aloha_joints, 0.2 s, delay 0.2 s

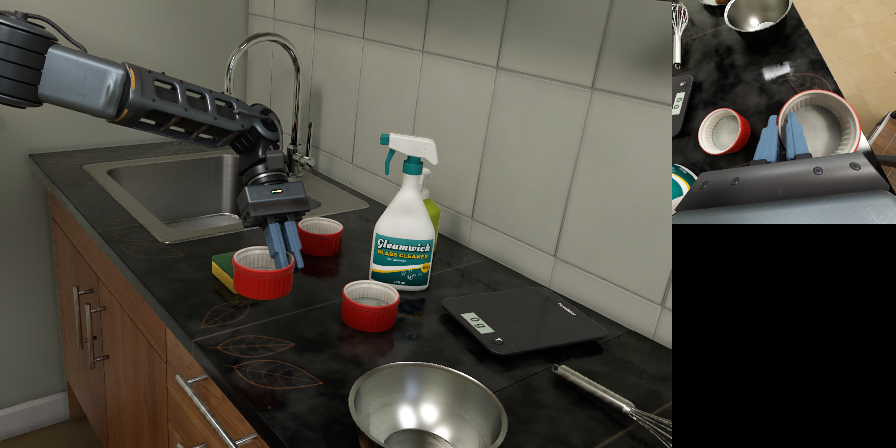R joints 118 93 -109 93 50 -86 -66, 337 -675 953, -44 -53 -72, -76 65 -1, 12. Torso joints 342. Camera -457 -1036 1370, 87 32 -37, 37 -92 8
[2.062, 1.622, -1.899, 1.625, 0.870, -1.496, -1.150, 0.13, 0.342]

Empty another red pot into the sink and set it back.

[2.028, 1.642, -1.921, 1.869, 0.806, -1.502, -1.108, 0.01, 0.342]
